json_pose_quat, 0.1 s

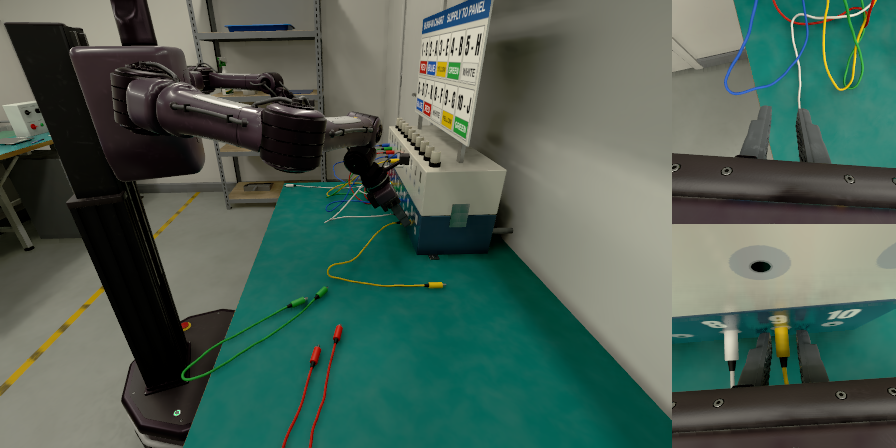R 613 -246 60, 54 -19 -82, -32 -95 1, 23. L 520 255 139, 45 -35 -82, -62 -79 0, 23. Base. Camera 189 -916 449, 29 84 -46, 94 -34 -2
{"right": {"position": [0.613, -0.246, 0.060], "rotation": [0.053, 0.940, -0.156, 0.297], "gripper": 0.023}, "left": {"position": [0.520, 0.255, 0.139], "rotation": [0.098, 0.901, -0.312, 0.285], "gripper": 0.023}, "base": [0.000, 0.000, 0.000]}

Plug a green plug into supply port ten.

{"right": {"position": [0.595, -0.240, 0.069]}}
